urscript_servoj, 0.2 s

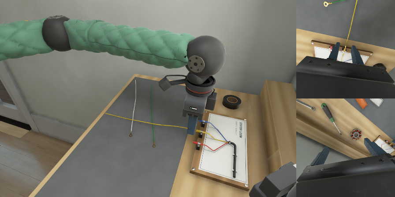R joints 92 66 -65 99 -85 116 -145, 725 -500 257, 0 0 -100, 0 100 0, 110. L joints 90 6 -85 67 87 -94 16, 899 -155 48, 0 0 -100, 71 70 0, 36. Torso joints 535. Camera 638 -458 438, 31 73 -61, 91 -40 -3
servoj([1.5971, 1.1450, -1.1348, 1.7321, -1.4873, 2.0175, -2.5345]) # right
rq_move(0) # right
servoj([1.5631, 0.1122, -1.4871, 1.1750, 1.5208, -1.6365, 0.2713]) # left
rq_move(172) # left
set_torso([0.535])

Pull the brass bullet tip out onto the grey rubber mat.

servoj([1.5973, 1.1454, -1.1346, 1.7330, -1.4870, 2.0175, -2.5341]) # right
servoj([1.5515, 0.1125, -1.4903, 1.1752, 1.5099, -1.6260, 0.2701]) # left
